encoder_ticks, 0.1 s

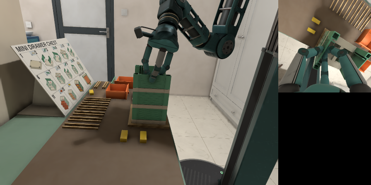R joints -44 2 126 34 -97 121, 294 284 195, 19 11 -97, 38 -92 -3, 0, tips 0 -11 151, 5 3 151, -5 3 151. Torso joints 762. Base. Camera 138 769 345, 35 -86 -38, -92 -40 5
1542,2068,3477,2434,948,3426,0,0,-11,151,5,3,151,-5,3,151,762,0,0,2048

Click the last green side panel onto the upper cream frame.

1543,2066,3478,2433,948,3425,0,0,-13,151,6,3,151,-6,3,151,762,0,0,2048
